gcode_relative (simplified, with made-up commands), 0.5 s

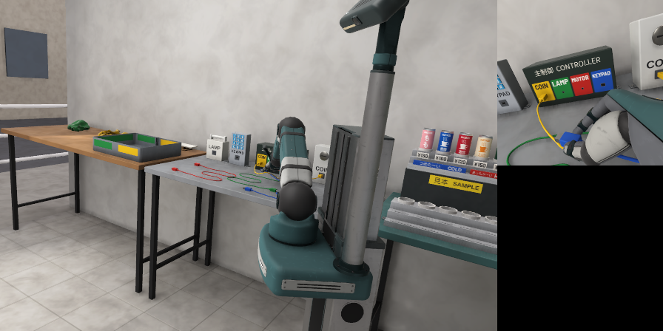R 61 -820 860, 53 -63 -57, -76 -64 0, 4, tips 17 33 125, 16 59 126, 6 44 67. Base. Camera 276 1010 1293, -7 -97 -22, -99 5 9

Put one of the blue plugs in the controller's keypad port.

G91 G1 X-0.2 Y0.0 Z18.1 A0.0 B0.0 C0.0 S0.0
M100 (middle) 0.1 0.1 -2.3
